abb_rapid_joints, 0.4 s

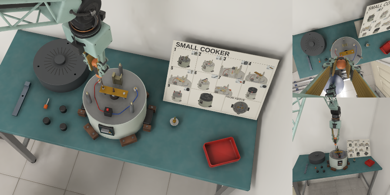R joints 28 31 96 1 51 -7, 724 -371 1119, 3 0 -100, -37 -93 -1, 32. Torso joints 146. Base. Camera 168 -679 2141, 43 10 -90, 24 -97 0
MoveAbsJ [28.4,31.3,95.9,0.8,51.2,-7.0], vmax, fine, tool0;
g_MoveTo 31.5;
Set_torso [146.1];
Set_base [0.0,0.0,0.0];

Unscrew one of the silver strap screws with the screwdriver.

MoveAbsJ [28.8,31.8,95.4,1.4,51.9,-44.6], vmax, fine, tool0;
g_MoveTo 0.2;
